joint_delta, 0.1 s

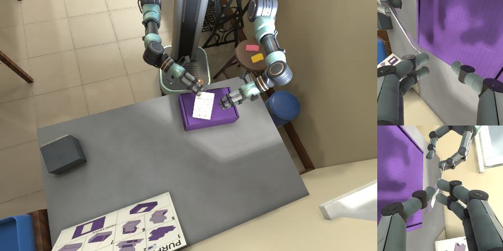R joints 8 -1 91 66 -55 -56, 610 -59 172, 62 75 -23, 31 4 95, 0, tips 0 -15 145, 12 3 146, -12 0 146. L joints 41 -2 56 41 -84 -73, 666 58 144, 18 -68 -71, -18 69 -71, 33, tips 0 26 145, 12 -25 147, -12 -24 147. Torso joints 751. Base. Camera 1000 -217 895, -32 13 -94, 10 99 11

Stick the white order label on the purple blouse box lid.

R509505487513486486501t500501500i500499500m500499500 L500500499500500500499t500500500i500500500m500500500 B500500500
